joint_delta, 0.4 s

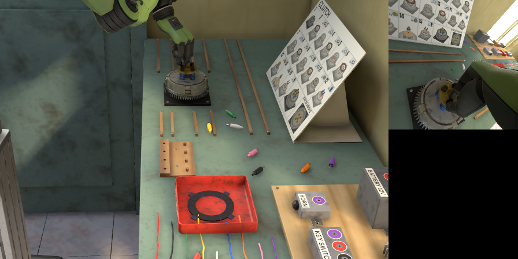R joints 11 33 74 -105 118, 378 -505 106, 2 -1 -100, -65 -76 0, 0, tips 14 37 124, 16 57 125, 6 44 70, -10 40 61. Torso joints 918. Base. Camera -1148 -604 814, 85 3 -53, 5 -100 3

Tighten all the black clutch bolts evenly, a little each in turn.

R559481417447702500t503522491i503482492m500500495r500501496 B500500500
